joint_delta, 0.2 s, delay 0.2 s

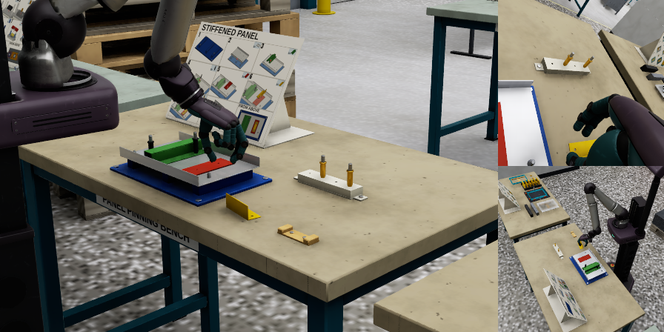R joints 29 54 36 138 47 -60 -24, 392 -22 99, 1 0 -100, 82 -58 1, 29, tips 15 27 124, 23 71 125, 6 72 125, -10 41 65, -22 39 58. Torso joints 851. Camera -415 -1499 653, 48 81 -32, 86 -51 -2

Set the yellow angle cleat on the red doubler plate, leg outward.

R646489414516177626438493t500500501i500494500m500494501r500500501l501500501
